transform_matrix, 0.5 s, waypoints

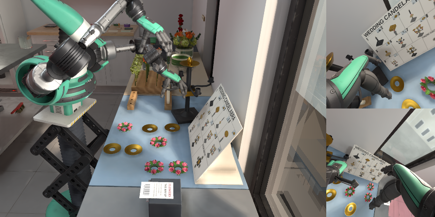R 451 -40 470, -1 0 -100, 100 0 -1, 96, tips 15 -12 123, 21 106 124, 4 106 125, -13 107 122, -28 104 102. L 498 123 207, 0 -2 -100, -96 -26 1, 96, tips 15 9 124, 24 -102 126, 6 -102 125, -10 -40 66, -21 -39 60. Base. Camera 718 -1024 743, -20 86 -46, 97 23 1
right matrix: -0.001 1.000 -0.007 0.451 1.000 0.001 -0.001 -0.040 -0.001 -0.007 -1.000 0.470; gripper: 0.096; thumb: 0.015 -0.012 0.123; index: 0.021 0.106 0.124; middle: 0.004 0.106 0.125; ring: -0.013 0.107 0.122; little: -0.028 0.104 0.102
left matrix: 0.265 -0.964 -0.002 0.498 -0.964 -0.265 -0.017 0.123 0.016 0.006 -1.000 0.207; gripper: 0.096; thumb: 0.015 0.009 0.124; index: 0.024 -0.102 0.126; middle: 0.006 -0.102 0.125; ring: -0.010 -0.040 0.066; little: -0.021 -0.039 0.060
base: 0.000 0.000 0.000

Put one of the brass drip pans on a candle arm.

right matrix: 0.000 1.000 -0.007 0.452 1.000 0.000 -0.001 -0.040 -0.001 -0.007 -1.000 0.469
left matrix: 0.166 -0.986 0.011 0.496 -0.986 -0.166 -0.001 0.142 0.003 -0.011 -1.000 0.044; middle: 0.006 -0.103 0.125; little: -0.021 -0.039 0.059
